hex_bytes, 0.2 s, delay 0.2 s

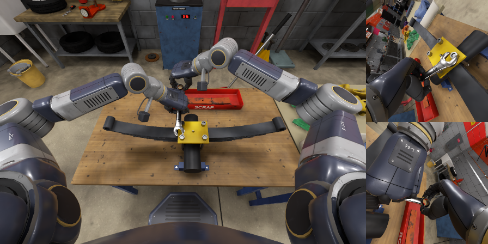R -12 404 452, -7 96 25, -95 -14 27, 20, tips 16 28 124, 24 63 126, 6 62 125, -10 43 56, -22 41 51. L -19 456 350, 1 97 26, -100 0 5, 0, tips 17 -40 106, 19 -51 108, 7 -45 63, -10 -43 56, -22 -42 51. Base. Head 0 56. Camera 643, 0 83 56, 100 0 0

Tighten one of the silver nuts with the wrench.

81E91082F7BD8436ADF0F8008008008008008008008008008008008008008008007D588C80B7AB8026B1FFF800800800800800800800800800800800800800800800800800800800800
